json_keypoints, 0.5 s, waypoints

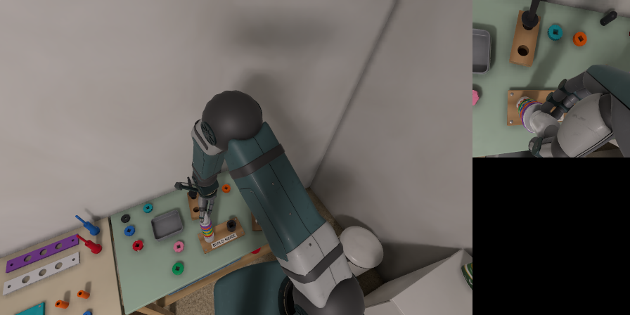R 401 237 238, -55 23 -80, 74 -30 -60, 33, tips 15 23 124, 24 70 125, 6 72 125. Base. Camera 15 164 1055, 62 -8 -78, -12 -99 0
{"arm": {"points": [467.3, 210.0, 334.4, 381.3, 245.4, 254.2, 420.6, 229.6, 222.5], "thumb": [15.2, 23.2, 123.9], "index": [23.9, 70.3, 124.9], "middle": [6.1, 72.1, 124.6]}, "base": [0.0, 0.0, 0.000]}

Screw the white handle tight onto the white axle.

{"arm": {"points": [398.6, 164.1, 333.1, 398.5, 251.8, 249.0, 398.5, 221.3, 225.9], "thumb": [17.0, 32.3, 122.1], "index": [23.3, 66.9, 124.2], "middle": [6.1, 67.1, 123.4]}, "base": [0.0, 0.0, -0.001]}
